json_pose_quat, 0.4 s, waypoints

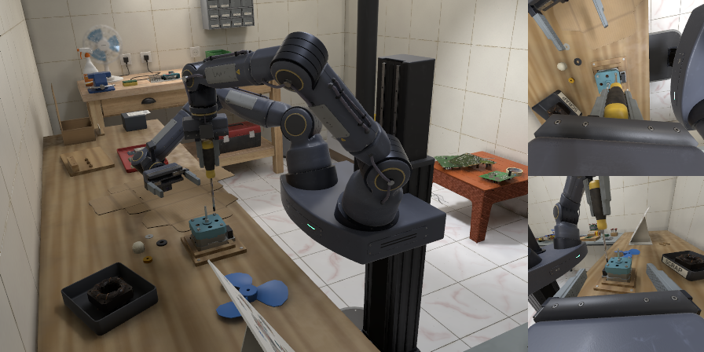R 469 -198 131, -26 96 -7, 97 26 0, 110. L 405 -76 235, 0 0 -100, -97 24 0, 29. Base. Camera 698 995 640, -36 -85 -38, -91 40 -5
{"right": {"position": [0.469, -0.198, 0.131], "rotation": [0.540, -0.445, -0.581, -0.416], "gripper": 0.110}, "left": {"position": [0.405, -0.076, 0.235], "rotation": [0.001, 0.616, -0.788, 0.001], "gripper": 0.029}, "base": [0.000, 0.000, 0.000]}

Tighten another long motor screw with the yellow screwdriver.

{"left": {"position": [0.403, -0.077, 0.236], "rotation": [0.001, 0.913, -0.407, 0.000], "gripper": 0.000}}
